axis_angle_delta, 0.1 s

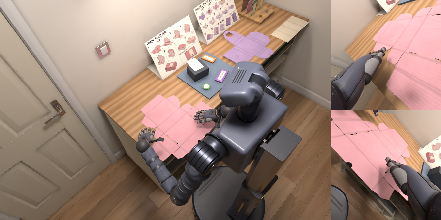R 312 -112 850, -5 -1 -100, 96 29 -5, 27, tips 55 104 74, 26 141 100, 5 152 105, -18 145 97, -39 120 89. L 478 230 845, -6 -9 -99, -87 50 0, 28, tips 56 -104 74, 26 -141 101, 4 -153 102, -18 -145 97, -39 -120 89. Base. Camera -182 535 2184, 48 -33 -82, -68 -73 -11

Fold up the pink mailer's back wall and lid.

right position: -4.7 3.0 -0.4; rotation: 0.19 -0.57 0.80 3.7; gripper: 2.7; thumb: 0.0 0.0 0.1; index: 0.0 0.3 -0.4; middle: 0.0 0.2 -0.3; ring: 0.0 0.0 0.1; little: -0.1 0.3 -0.3
left position: 1.7 1.1 -0.7; rotation: -0.36 -0.31 -0.88 9.7; gripper: 2.8; thumb: 0.0 0.0 0.1; index: 0.1 -0.3 -0.4; ring: 0.0 0.0 0.1; little: -0.1 -0.3 -0.3
base: 0.0 0.0 0.0
